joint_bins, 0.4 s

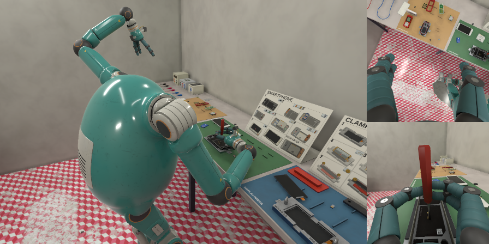R joints 27 19 -13 87 110 -58 8, 480 -7 93, 22 98 3, 98 -22 -2, 9, tips 0 -15 129, 12 12 129, -12 12 130. L joints 79 130 -35 102 -61 96 -72, 311 500 477, 42 5 -91, 14 -99 1, 126, tips 0 75 145, 12 -74 147, -12 -74 147. Torso joints 471. Base. Camera -296 -726 626, 53 74 -42, 81 -59 -2

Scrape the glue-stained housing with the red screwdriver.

133 122 123 125 123 134 129 0 128 128 128 128 128 128 128 128 128 128 128 128 128 128 128 128 255 128 128 128 128 128 128 128 128 128 128 128 128 128
